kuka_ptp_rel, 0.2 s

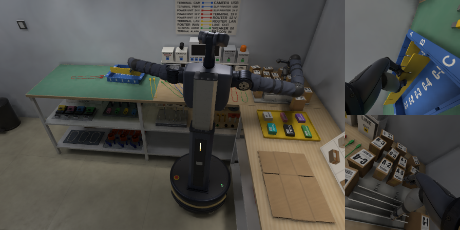R joints 11 79 3 89 78 -72 1, 490 -567 172, -9 -1 -100, 100 -4 -9, 96, tips 15 -12 123, 21 106 124, 4 106 125, -13 107 122, -28 104 102. L joints 86 72 -113 47 106 -19 -41, 565 768 83, 11 53 -84, -99 8 -8, 0, tips 14 -40 123, 23 -52 125, 8 -52 125, -10 -43 56, -22 -42 51. Torso joints 680. Base. Camera -1248 -86 1091, 76 19 -62, 22 -97 -3

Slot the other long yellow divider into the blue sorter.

R: PTP_REL {A1 0.05, A2 -0.01, A3 -0.04, A4 -0.03, A5 0.00, A6 0.00, A7 -0.02}
L: PTP_REL {A1 -0.35, A2 0.63, A3 1.22, A4 0.28, A5 1.51, A6 0.09, A7 -1.49}
